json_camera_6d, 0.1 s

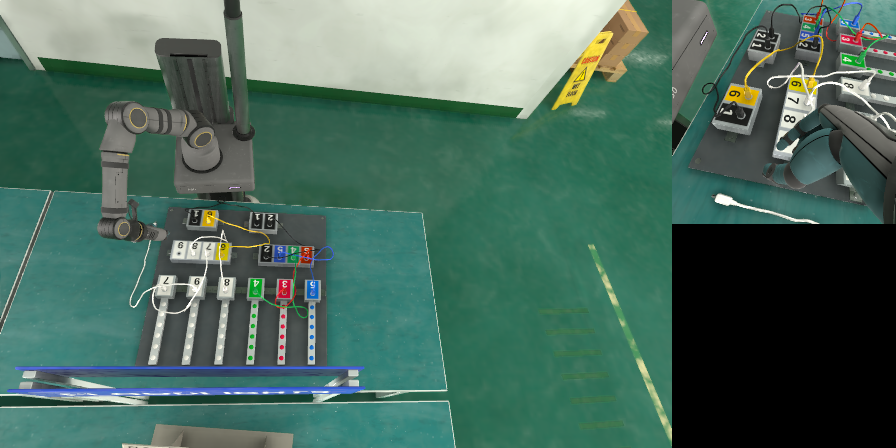R -599 18 1286, -35 -14 93, 82 43 37, 11, tips 12 22 104, 13 56 105, 6 36 62. Base. Camera 1366, 15 -46 -88
{"arm": {"position": [-0.599, 0.018, 1.286], "rotation": [0.449, -0.893, 0.029, 0.824, 0.426, 0.373], "gripper": 0.011, "thumb": [0.012, 0.022, 0.104], "index": [0.013, 0.056, 0.105], "middle": [0.006, 0.036, 0.062]}, "base": [0.000, 0.000, 0.000]}

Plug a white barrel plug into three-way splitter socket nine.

{"arm": {"position": [-0.622, 0.000, 1.293], "rotation": [0.336, -0.935, -0.111, 0.906, 0.289, 0.309], "gripper": 0.011, "thumb": [0.013, 0.022, 0.104], "index": [0.013, 0.057, 0.106], "middle": [0.006, 0.036, 0.062]}, "base": [0.000, 0.000, 0.000]}
